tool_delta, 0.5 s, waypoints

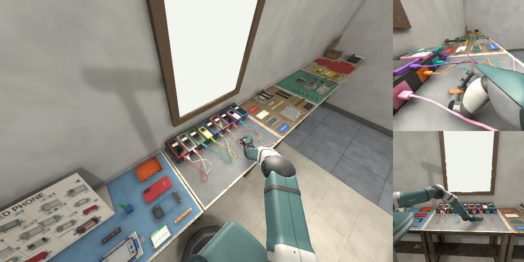R 348 827 617, -39 64 66, 86 -2 52, 7, tips 18 30 106, 18 63 108, 6 42 73. Base. Head 52 50. Camera 825, 0 77 64, 100 0 0

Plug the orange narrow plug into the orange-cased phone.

R498499504501500501493t500502500i500499500m500502501 B500500500
